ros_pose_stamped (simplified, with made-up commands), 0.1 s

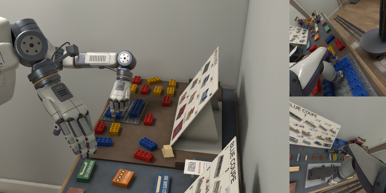R 622 -66 1222, 0 0 -100, 100 0 0, 96, tips 15 -12 123, 21 106 124, 4 106 125, -13 107 122, -28 104 102. L 211 514 894, -1 -1 -100, -46 89 0, 16, tips 16 -25 124, 17 -67 125, 7 -45 63, -10 -43 56, -22 -42 51. Base. Camera 1239 -588 1742, -56 70 -45, 77 63 2
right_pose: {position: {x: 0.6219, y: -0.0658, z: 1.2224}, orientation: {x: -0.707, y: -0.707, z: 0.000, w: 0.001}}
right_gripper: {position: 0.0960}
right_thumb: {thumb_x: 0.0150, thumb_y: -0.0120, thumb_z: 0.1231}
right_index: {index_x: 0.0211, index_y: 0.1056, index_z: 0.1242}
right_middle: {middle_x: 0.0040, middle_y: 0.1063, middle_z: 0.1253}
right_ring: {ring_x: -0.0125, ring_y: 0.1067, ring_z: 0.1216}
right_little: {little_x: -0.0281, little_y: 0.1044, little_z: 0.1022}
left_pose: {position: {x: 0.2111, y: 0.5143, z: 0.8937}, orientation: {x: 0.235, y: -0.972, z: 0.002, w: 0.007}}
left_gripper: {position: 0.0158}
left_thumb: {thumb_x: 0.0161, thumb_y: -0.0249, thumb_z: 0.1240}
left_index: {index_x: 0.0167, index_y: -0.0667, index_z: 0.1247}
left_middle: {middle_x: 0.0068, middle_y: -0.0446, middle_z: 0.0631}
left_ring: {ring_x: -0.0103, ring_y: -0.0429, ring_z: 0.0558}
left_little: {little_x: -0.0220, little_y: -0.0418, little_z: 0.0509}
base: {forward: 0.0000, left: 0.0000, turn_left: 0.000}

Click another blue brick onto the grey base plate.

right_pose: {position: {x: 0.6213, y: -0.0653, z: 1.2234}, orientation: {x: -0.707, y: -0.707, z: 0.000, w: 0.000}}
left_pose: {position: {x: 0.2091, y: 0.5143, z: 0.9057}, orientation: {x: 0.235, y: -0.972, z: 0.002, w: 0.007}}
left_gripper: {position: 0.0211}
left_thumb: {thumb_x: 0.0151, thumb_y: -0.0199, thumb_z: 0.1240}
left_index: {index_x: 0.0147, index_y: -0.0707, index_z: 0.1247}
left_ring: {ring_x: -0.0104, ring_y: -0.0430, ring_z: 0.0554}
left_little: {little_x: -0.0213, little_y: -0.0411, little_z: 0.0517}
base: {forward: -0.0001, left: 0.0001, turn_left: 0.000}
